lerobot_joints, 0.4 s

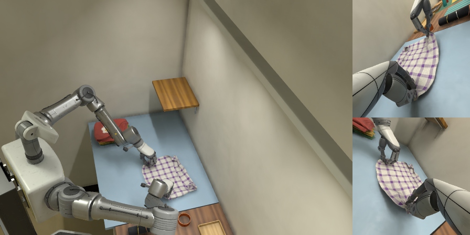R joints 78 72 -115 122 17 -33 88, 580 -241 859, 0 0 -100, 91 41 0, 0, tips 20 55 130, 26 63 137, 5 49 131, -11 52 131. L joints 84 39 -115 95 38 -11 58, 653 9 813, 2 -4 -100, -50 87 -5, 0, tips 18 -46 131, 24 -60 133, 6 -64 133, -11 -63 131. Torso joints 717. Base. Camera -132 -1042 2435, 50 54 -68, 77 -63 7
{"right_j1.pos": 78.4, "right_j2.pos": 72.3, "right_j3.pos": -114.9, "right_j4.pos": 121.8, "right_j5.pos": 17.2, "right_j6.pos": -33.5, "right_j7.pos": 88.3, "right_grip.pos": 0, "right_thumb_x.pos": 19.6, "right_thumb_y.pos": 55.1, "right_thumb_z.pos": 130.3, "right_index_x.pos": 25.8, "right_index_y.pos": 62.9, "right_index_z.pos": 137.1, "right_middle_x.pos": 5.5, "right_middle_y.pos": 49.0, "right_middle_z.pos": 131.2, "right_ring_x.pos": -11.2, "right_ring_y.pos": 51.9, "right_ring_z.pos": 131.4, "left_j1.pos": 83.7, "left_j2.pos": 38.9, "left_j3.pos": -115.1, "left_j4.pos": 94.7, "left_j5.pos": 38.2, "left_j6.pos": -11.4, "left_j7.pos": 57.7, "left_grip.pos": 0, "left_thumb_x.pos": 18.2, "left_thumb_y.pos": -46.3, "left_thumb_z.pos": 130.6, "left_index_x.pos": 24.2, "left_index_y.pos": -60.2, "left_index_z.pos": 133.0, "left_middle_x.pos": 6.4, "left_middle_y.pos": -64.4, "left_middle_z.pos": 133.4, "left_ring_x.pos": -11.1, "left_ring_y.pos": -63.1, "left_ring_z.pos": 131.3, "t1.pos": 717.3, "forward.pos": 0.0, "left.pos": 0.0, "turn_left.pos": 0.0}

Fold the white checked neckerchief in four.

{"right_j1.pos": 78.4, "right_j2.pos": 72.2, "right_j3.pos": -114.9, "right_j4.pos": 121.8, "right_j5.pos": 17.3, "right_j6.pos": -33.4, "right_j7.pos": 88.3, "right_grip.pos": 0, "right_thumb_x.pos": 21.6, "right_thumb_y.pos": 76.1, "right_thumb_z.pos": 118.3, "right_index_x.pos": 21.4, "right_index_y.pos": 38.6, "right_index_z.pos": 126.1, "right_middle_x.pos": 6.3, "right_middle_y.pos": 48.4, "right_middle_z.pos": 130.4, "right_ring_x.pos": -11.2, "right_ring_y.pos": 51.9, "right_ring_z.pos": 131.4, "left_j1.pos": 83.7, "left_j2.pos": 38.6, "left_j3.pos": -114.9, "left_j4.pos": 94.3, "left_j5.pos": 38.4, "left_j6.pos": -11.3, "left_j7.pos": 57.7, "left_grip.pos": 0, "left_thumb_x.pos": 19.2, "left_thumb_y.pos": -61.8, "left_thumb_z.pos": 124.6, "left_index_x.pos": 23.1, "left_index_y.pos": -50.7, "left_index_z.pos": 130.1, "left_middle_x.pos": 6.4, "left_middle_y.pos": -58.6, "left_middle_z.pos": 132.4, "left_ring_x.pos": -11.1, "left_ring_y.pos": -61.1, "left_ring_z.pos": 131.2, "t1.pos": 717.2, "forward.pos": 0.0, "left.pos": 0.0, "turn_left.pos": 0.0}
